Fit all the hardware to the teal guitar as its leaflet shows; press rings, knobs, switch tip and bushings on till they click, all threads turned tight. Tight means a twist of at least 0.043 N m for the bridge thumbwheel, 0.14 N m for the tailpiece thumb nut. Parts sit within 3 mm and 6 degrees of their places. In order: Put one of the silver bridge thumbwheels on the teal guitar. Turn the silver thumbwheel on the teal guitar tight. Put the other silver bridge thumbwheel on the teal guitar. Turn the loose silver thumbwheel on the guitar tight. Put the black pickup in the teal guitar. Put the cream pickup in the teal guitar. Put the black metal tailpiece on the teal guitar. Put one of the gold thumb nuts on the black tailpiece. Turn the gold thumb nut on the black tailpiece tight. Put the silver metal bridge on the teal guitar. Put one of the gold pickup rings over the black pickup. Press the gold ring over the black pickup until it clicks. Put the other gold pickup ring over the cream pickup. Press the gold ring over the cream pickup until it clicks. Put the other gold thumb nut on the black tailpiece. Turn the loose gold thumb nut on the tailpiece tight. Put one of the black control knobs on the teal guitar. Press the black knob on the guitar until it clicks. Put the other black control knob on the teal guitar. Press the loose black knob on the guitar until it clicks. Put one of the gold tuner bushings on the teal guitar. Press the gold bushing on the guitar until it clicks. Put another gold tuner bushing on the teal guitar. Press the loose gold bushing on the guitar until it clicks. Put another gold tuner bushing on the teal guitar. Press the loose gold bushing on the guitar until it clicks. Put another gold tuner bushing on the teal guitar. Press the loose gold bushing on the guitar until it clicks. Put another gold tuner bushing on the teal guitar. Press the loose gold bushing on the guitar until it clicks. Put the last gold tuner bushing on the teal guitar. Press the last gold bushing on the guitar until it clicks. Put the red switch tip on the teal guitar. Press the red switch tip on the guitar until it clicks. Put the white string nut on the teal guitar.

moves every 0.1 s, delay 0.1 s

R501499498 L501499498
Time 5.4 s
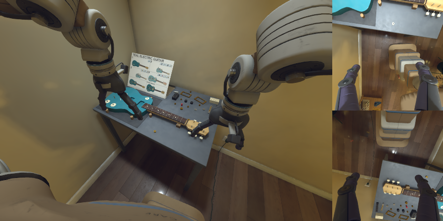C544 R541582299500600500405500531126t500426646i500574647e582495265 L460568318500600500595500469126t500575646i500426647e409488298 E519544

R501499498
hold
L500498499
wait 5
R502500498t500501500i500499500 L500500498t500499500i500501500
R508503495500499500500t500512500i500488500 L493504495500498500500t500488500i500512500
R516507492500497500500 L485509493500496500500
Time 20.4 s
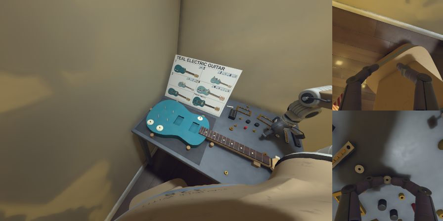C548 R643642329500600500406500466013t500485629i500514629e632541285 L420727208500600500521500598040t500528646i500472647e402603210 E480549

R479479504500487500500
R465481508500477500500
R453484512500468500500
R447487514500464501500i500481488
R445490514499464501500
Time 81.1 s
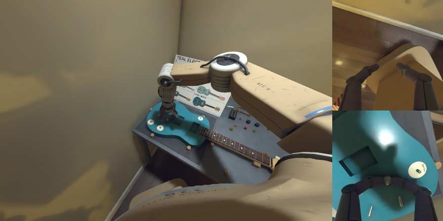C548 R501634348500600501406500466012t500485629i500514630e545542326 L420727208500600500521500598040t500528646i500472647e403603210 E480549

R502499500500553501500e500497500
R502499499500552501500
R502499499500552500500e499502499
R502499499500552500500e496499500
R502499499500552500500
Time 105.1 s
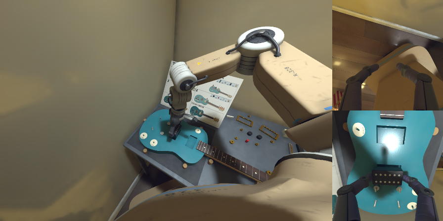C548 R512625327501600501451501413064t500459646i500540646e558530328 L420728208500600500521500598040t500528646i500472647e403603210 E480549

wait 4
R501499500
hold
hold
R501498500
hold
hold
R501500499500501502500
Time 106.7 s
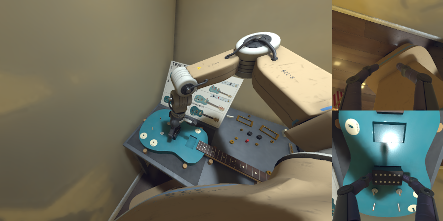C548 R512627327498600501450500413064t500459646i500540646e560532329 L420728208500600500521500598040t500528646i500472647e403603210 E480549

R501506499
R500507499
R500505499
R501503500
hold
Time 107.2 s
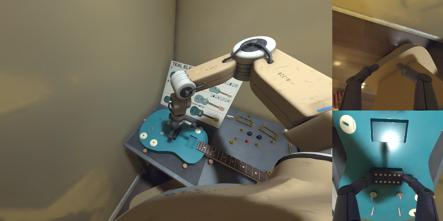C548 R511630327498600501450500413064t500459646i500540646e559534329 L420728208500600500521500598040t500528646i500472647e403603210 E480549

hold
Rt500510499i500486498
Rt500499500i500499500
Rt500498500i500502500
Rt500496500i500504500
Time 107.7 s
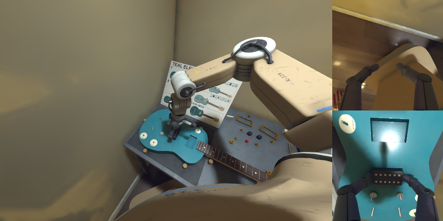C548 R511631327498600501450499413066t500458646i500540646e560534329 L420728208500600500521500598040t500528646i500472647e403603210 E480549

Rt500494500i500507500
Ri500507500
Rt500497500i500508500
Ri500507501
Rt500501500i500506501
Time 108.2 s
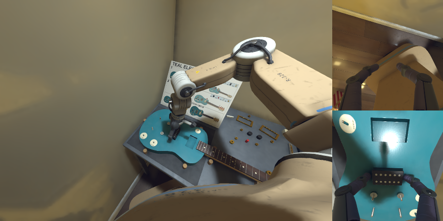C548 R512631327498600501450500413078t500452646i500546646e560534329 L420728208500600500521500598040t500528646i500472647e403603210 E480549

hold
R501499498
R501496498
R501491499
R500486500i500498500
R506483499500501500500t500498500i500498499
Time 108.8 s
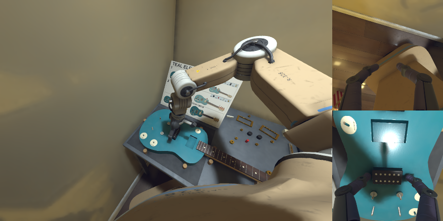C548 R512628327498600501450500413082t500453646i500551647e560532329 L420728208500600500521500598040t500528646i500472647e403603210 E480549

R516482499500504500500
R529484499501507500500i500499500
R543488499501511499500
R552492499500513499500
R554496499500514499500e551497491
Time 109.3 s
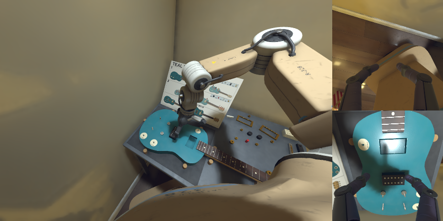C548 R526621327498600503439501420081t500451646i500549647e578528327 L420728208500600500521500598040t500528646i500472647e403603210 E480549

R554498499501514499500e550498487
R553499499501513499500e549501482 Le497501501
R554499498501513499500e549503478
R553499498501514499500
R552499499501514499500
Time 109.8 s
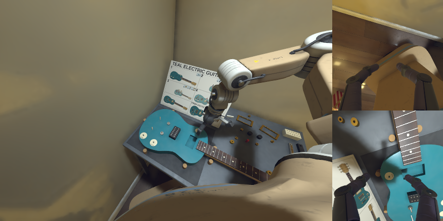C548 R555620327500600505421503439081t500451646i500548647e605528316 L420727208500600500521500598040t500528646i500472647e402603210 E480549

R552500499501513499500
R553500499502513500500
R554499498502514500500
R554499498501514499500
R552499499501514499500
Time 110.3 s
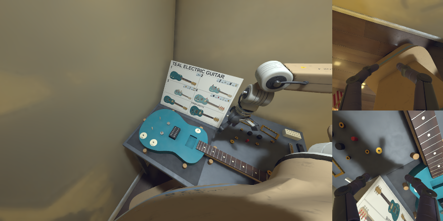C548 R583620327500600507408503460081t500451646i500548647e627535295 L420727208500600500521500598040t500528646i500472647e402603210 E480549

R552500499502514499500
R551500498502513499500
R552499498502513499500
R553499498502514500500e510504470
R552499499502514500500e508494476
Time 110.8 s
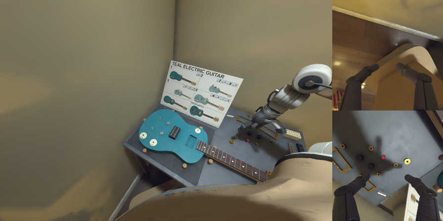C548 R611621327502600509401503485081t500451646i500548647e635541275 L420727208500600500521500598040t500528646i500472647e402603210 E480549

R553499499502514499500e505490481
R552499499502514499500e504489486
R552499500502514499500e502487491
R553499500503514499500
R551499500503513500500
